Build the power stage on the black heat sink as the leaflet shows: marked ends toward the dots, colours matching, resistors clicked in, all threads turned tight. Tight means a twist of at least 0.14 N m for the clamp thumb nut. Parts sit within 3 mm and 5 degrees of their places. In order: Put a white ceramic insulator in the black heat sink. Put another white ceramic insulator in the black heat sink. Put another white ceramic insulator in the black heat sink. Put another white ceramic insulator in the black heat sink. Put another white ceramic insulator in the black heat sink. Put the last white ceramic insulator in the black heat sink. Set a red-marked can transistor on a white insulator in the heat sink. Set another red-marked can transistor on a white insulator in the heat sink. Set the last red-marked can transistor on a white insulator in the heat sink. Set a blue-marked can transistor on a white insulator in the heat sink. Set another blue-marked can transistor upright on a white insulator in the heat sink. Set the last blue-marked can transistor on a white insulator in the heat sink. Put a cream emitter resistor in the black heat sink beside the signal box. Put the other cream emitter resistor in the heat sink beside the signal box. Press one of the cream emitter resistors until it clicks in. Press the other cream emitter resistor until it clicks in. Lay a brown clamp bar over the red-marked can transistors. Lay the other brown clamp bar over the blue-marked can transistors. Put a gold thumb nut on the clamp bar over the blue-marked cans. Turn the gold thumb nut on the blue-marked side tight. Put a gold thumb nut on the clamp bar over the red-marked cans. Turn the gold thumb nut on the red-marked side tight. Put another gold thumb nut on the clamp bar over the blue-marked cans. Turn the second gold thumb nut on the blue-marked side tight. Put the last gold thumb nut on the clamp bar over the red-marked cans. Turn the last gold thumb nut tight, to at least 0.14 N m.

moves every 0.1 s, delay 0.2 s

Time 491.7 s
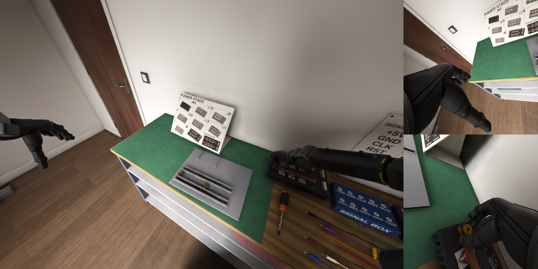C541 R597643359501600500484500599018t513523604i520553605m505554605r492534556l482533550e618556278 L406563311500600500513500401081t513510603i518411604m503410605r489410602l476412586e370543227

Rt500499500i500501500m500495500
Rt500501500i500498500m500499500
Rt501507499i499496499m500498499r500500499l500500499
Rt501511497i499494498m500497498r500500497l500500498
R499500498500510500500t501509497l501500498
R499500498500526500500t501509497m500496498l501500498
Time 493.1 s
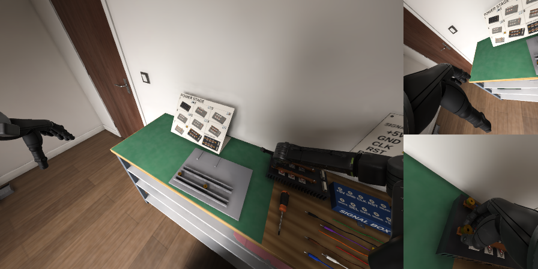C540 R597644359500600499583501556014t512525604i520551605m505550604r492534550l482533545e611561289 L406563311500600500513500401081t513510603i518411604m503410605r489410602l476412586e370544227

R499499500499565499500i498494498m500496498r500501499l500501499e447488547
R500499499499566499500e441487545
R500498500500561499500e440489539
R499497501501543498500
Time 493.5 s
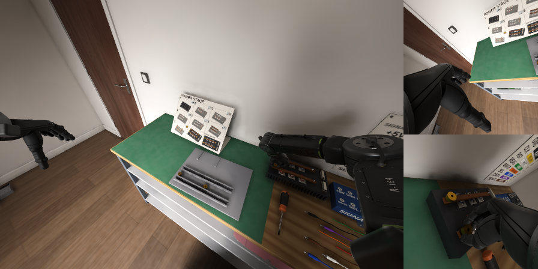C541 R597644359499600498599501484013t512525604i520551605m505550604r492534548l482535544e595558303 L406563311500600500513500401081t513510603i518411604m503410605r489410602l476412586e371544227

R499496502t503513496r500501499l500500499
R500497501
hold
hold
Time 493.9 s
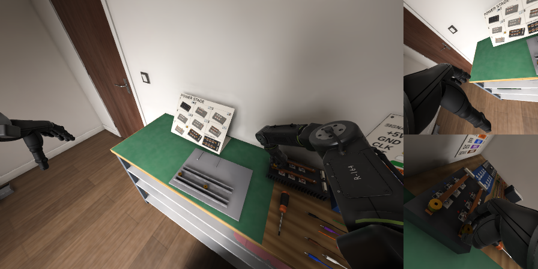C541 R597644359500600499586499449014t511526604i520552606m505552605r492535547l482535543e585557309 L406564311500600500513500401081t513510603i518411604m503410605r489410602l476412586e371544226

Rt504511497r499501500
R500498500500499500500t502505499i500496499m500497499
R500498500500496500500t500499500i500501500m500500499r500499500e497496502
R500498500500488501500m500501500r501499500
